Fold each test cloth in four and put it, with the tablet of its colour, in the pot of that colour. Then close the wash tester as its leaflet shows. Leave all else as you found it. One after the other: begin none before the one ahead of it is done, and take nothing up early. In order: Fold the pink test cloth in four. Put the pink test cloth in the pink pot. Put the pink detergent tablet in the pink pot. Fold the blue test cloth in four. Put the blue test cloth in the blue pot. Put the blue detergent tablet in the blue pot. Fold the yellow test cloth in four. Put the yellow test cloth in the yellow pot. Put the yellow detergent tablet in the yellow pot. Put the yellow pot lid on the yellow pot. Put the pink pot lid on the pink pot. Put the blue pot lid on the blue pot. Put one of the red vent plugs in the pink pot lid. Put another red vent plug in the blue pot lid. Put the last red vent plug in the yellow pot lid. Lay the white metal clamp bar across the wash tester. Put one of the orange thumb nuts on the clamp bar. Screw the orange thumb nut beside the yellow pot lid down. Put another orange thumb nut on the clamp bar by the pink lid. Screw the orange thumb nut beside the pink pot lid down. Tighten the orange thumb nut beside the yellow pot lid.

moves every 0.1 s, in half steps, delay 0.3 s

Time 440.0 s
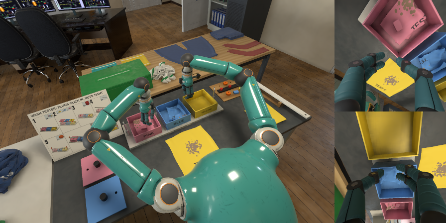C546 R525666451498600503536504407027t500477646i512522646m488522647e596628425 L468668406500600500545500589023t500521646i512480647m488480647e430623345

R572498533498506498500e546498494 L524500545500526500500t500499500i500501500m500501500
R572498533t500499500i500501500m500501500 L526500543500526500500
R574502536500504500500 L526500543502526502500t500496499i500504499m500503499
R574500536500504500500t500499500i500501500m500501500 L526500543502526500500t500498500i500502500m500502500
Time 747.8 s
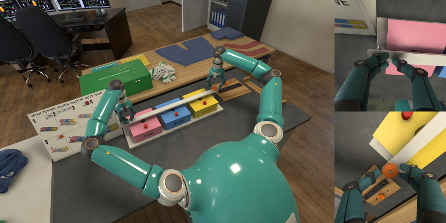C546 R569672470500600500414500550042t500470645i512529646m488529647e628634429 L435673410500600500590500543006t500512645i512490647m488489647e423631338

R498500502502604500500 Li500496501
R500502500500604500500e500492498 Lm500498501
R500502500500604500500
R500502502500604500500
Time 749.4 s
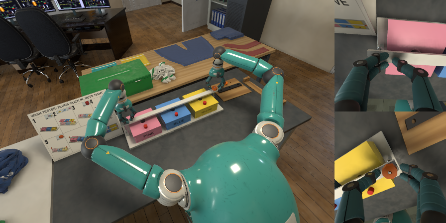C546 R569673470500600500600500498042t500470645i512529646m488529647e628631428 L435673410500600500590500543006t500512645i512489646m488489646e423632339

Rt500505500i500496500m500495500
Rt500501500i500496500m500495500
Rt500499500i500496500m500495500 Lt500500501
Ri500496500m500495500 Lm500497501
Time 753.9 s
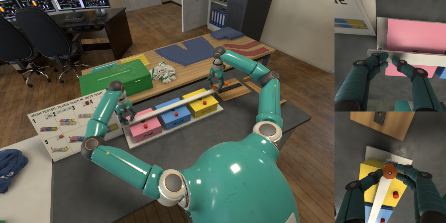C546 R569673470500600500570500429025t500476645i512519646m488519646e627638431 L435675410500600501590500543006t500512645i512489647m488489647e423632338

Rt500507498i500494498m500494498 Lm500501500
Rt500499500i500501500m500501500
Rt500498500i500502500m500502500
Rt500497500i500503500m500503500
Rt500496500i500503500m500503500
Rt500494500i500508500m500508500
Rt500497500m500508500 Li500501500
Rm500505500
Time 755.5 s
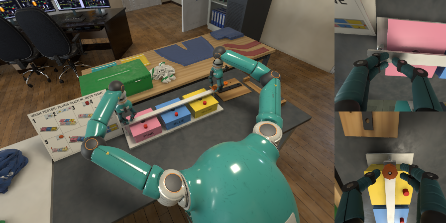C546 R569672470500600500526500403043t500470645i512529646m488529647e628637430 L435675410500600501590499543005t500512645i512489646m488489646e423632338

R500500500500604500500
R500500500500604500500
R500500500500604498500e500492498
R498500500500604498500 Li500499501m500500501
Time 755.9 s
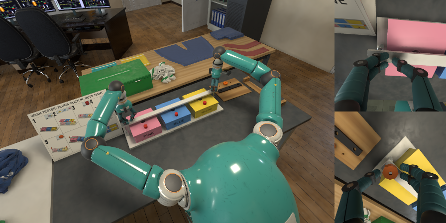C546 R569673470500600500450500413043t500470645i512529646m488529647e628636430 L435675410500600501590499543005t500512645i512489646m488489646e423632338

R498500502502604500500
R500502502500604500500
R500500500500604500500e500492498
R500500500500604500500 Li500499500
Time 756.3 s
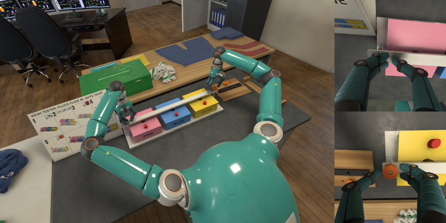C546 R569673470500600500403500474043t500470645i512529646m488529647e628635430 L435675410500600501590499543005t500512645i512490647m488489647e423632338

R500500500500604500500
R500502500500604498500e500494498 Li500498500
R500500502500604498500 Li500499500m500499500
R500500500500604500500
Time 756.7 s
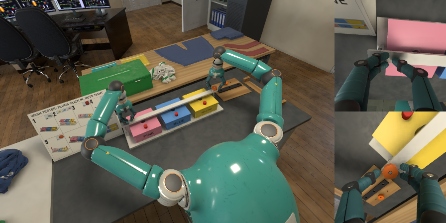C546 R569673470500600500413500550043t500470645i512529646m488529647e628634429 L435675410500600501590500543005t500512645i512490647m488489647e423632338

R498500500500604500500e502492496
R500500500502598500500
R500500502502562500500 Li500501500
hold
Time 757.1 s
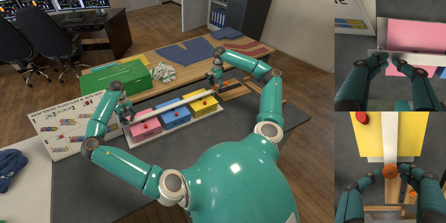C546 R569673470500600500474500597043t500470645i512529646m488529647e628633429 L435675410500600501590500543006t500512645i512489647m488489646e423632338

hold
Rt500503500i500496500m500496500
Rt500504500m500495500 Lt500501501
Rt500504500i500496500m500495500
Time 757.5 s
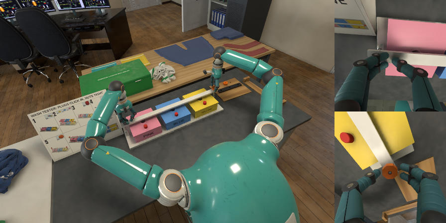C546 R569673470500600500501500600043t500470645i512529646m488529647e629633428 L435675410500600501590499543005t500512645i512489646m488489646e423632338

Rt500504500i500496500m500495500
Rt500504500i500496500m500495500
Rt500504500i500496500m500495500
Rt500499500i500496500m500495500
Ri500496500m500499500
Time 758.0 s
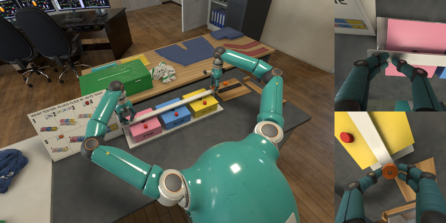C546 R569673470500600500501500600032t500474645i512524646m488523647e629633428 L435675410500600501590499543005t500512645i512489647m488489646e423632338

Rt500511497i500493498m500492497
Rt500523492i500486495m500485494
R498500498498494500500t500531486i500479491m500478491 Lt500502501m500500501
R500500500500458500500t500529487
R500500502500418500500i500478491m500478491 L498508500
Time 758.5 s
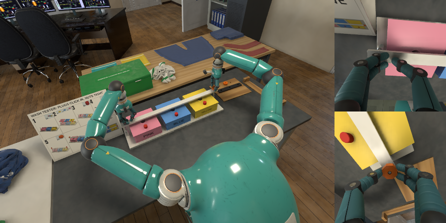C546 R569673470500600500501500600026t500477645i512520646m488519646e629633428 L435675410500600501590499543005t500512646i512489647m488489647e423632338

R500500502500398500500
R498500500500396500500e498502502
R498500500500396500500
R500500500498394500500 L500510500t500502500
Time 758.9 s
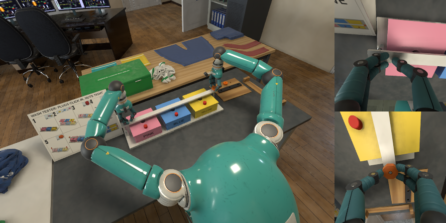C546 R569673470500600500452500588025t500478645i512520646m488519646e628634429 L435675410500600501590499543005t500512646i512489647m488489647e423632338

R500500500498394500500e498504502
R500500500500396500500 Lm500499500
R500498500500396500500 Lm500499500
R500500500498396500500e496498502 L500510502i500499500
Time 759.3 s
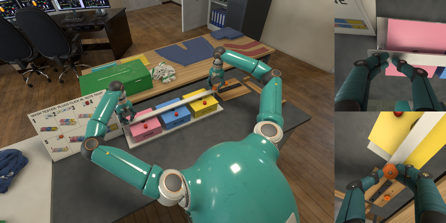C546 R569673470500600500404500528025t500478645i512520646m488519646e628635429 L435675410500600501590499543005t500512645i512490646m488490647e423632338

R500500500498396500500 Lt500501501
R500498500500394500500 L500512500
R500500500500394500500
R500500500500396500500
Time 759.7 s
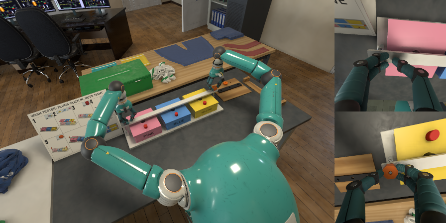C546 R569673470500600500412500452025t500478645i512520646m488519646e628635430 L435675410500600501590499543006t500512645i512489646m488489646e423632338

R500498500500396500500e500500500
R502500500500396500500
R502500500500396500500 L498514500i500500501m500499501
R502498500498396500500
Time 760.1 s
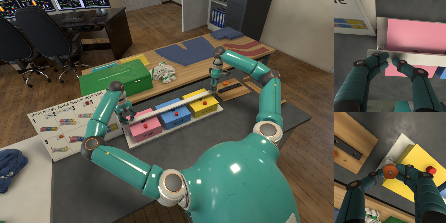C546 R568673470500600500472500404025t500478645i512520646m488519646e628636430 L435675410500600501590499543006t500512645i512489646m488489646e423632338

R502498500498396500500e500502500
R502500500500402500500 Lm500499501
R502500500500440500500 Li500499501
R502500502500478500500 Lt500502502
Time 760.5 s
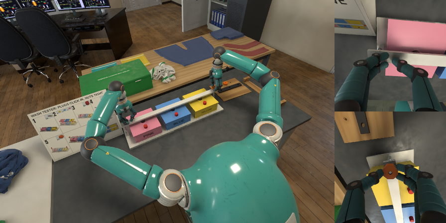C546 R568673470500600500548500412025t500478645i512520646m488519646e627638430 L435675410500600501590499543005t500512645i512489646m488489646e423632338

hold
L500516500
Lt500502501
L498516500
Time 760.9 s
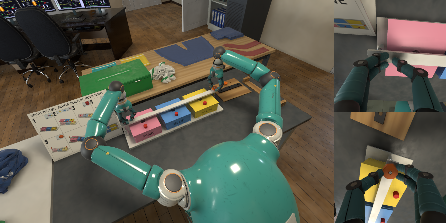C546 R568673470500600500571500429025t500478645i512520646m488519646e628638430 L435675410500600501590499543005t500511646i512489647m488489647e423632338

R502500502500508500500 Li500499500
R502500502500546498500
R502500502500584498500
R502500502500602498500e502490496 Lt500503501
R502500500500606500500
R502500500500608500500
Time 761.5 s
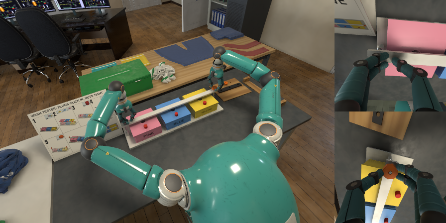C546 R568673470500600500553500415025t500478645i512520646m488519646e627638430 L435675410500600501590499543005t500512646i512489647m488489647e423632338

R502500500500608498500
R502500500500606498500e500492498
R502500500500606500500
R502500500500608500500
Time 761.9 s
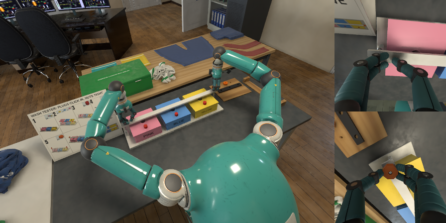C546 R568673470500600500479500402025t500478645i512520646m488519646e628637430 L435675410500600501590499543005t500512645i512489646m488489646e423632338

R500500500500608498500
R500500500500606498500e498488498
R500500500500606500500
R500500500500608500500
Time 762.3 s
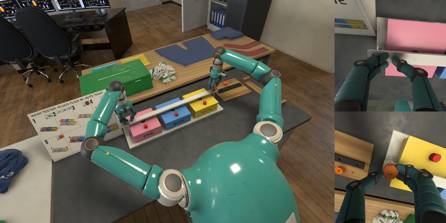C546 R569673470500600500416500446025t500478645i512520646m488519646e628636430 L435675410500600501590499543005t500512645i512489646m488489646e423632338

R500500500500606500500
R500500500500606500500
R500500500500604500500e502490496
R500500500500604498500
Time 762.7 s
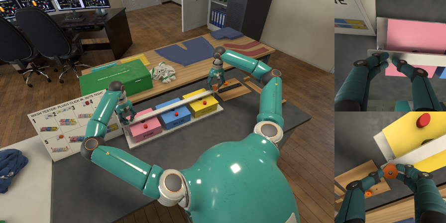C546 R569673470500600500402500522025t500478645i512520646m488519646e628635429 L435675410500600501590499543005t500512645i512489646m488489646e423632338

R500500500500604498500
R500500500500604500500 Lt500503501
R500500502500604500500
R500500502500606500500e498488498
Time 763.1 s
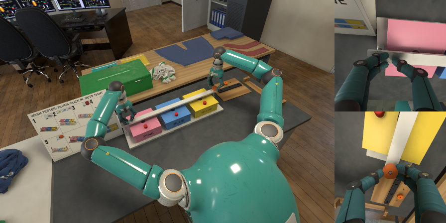C546 R569673470500600500446500584025t500478645i512520646m488519646e628633429 L435675410500600501590499543005t500512645i512489646m488489646e423632338

R500500502500606500500
R500500502500604500500 Li500498501
R500500502500598498500 Lm500498502
R500500502500562498500 Lt500503502
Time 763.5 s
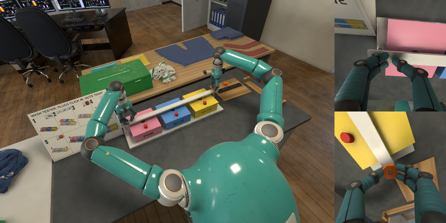C546 R569673470500600500521500598025t500478645i512520646m488519646e628632428 L435675410500600501590499543005t500512645i512489646m488489646e423632338

hold
R500500502500504500500
hold
Lm500497501
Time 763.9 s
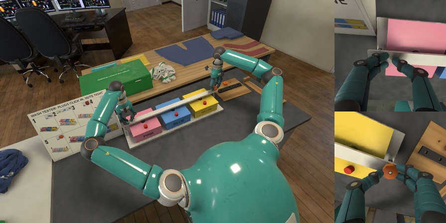C546 R569673470500600500570500572025t500478645i512520646m488519646e628632428 L435675410500600501590499543006t500512646i512489647m488490647e423632338

hold
Rt500522491i500483494m500484494
Rt500508498i500494499m500494499 L498510500m500497501
Rt500499500i500501500m500501500 L498502500t500504501i500498501m500496501
R500498502500498500500t500498500i500502500m500502500 L500486500i500497501
R500494502500492500500t500498500i500503500m500503500 L502470498t500506501i500496501m500495501
R500486500500484500500t500497500i500504500m500504500 L502462496t500502500i500498500m500498500
R500482500500478500500t500494500i500507500m500509500 L504468492500498500500t500501499i500498499m500498499
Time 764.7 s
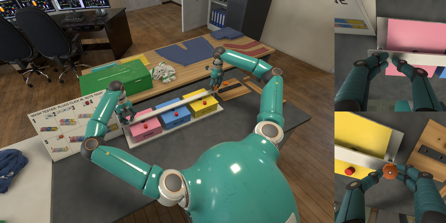C546 R569673470500600500570500572028t500476645i512521646m488520647e628632428 L435674410500600500590499543009t500514646i512488647m488487647e423632338

R498480500500472500500t500494500m500507500 L507480480500496500500t500500499i500498499
R498478500500468500500t500497500i500505500m500505500 L511486471500496500500t500502499i500497499m500498499
R500482500500466500500e496490498 L516490461500496500500t500503500i500497500m500497500
R500486500500464500500 L518492453500496500500t500503500i500496500m500497500
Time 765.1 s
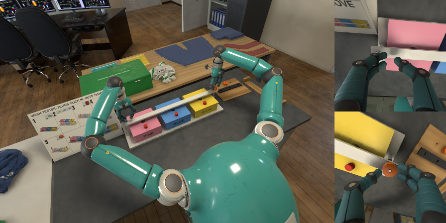C546 R569670470500600500560500580039t500470645i512526646m488527647e627631428 L436667409500600501590500544015t500517646i512485647m488484647e423629337

R500490500500466500500 L521494445498496500500t500504500i500496500m500496500
R500492502500466500500 L523494443498496500500i500496500m500496500
R502496504498466500500 L523496447500496498500t500504500i500496500m500496500e492490456
R504496504498466500500 L520498451500494498500t500504500i500496500m500496500
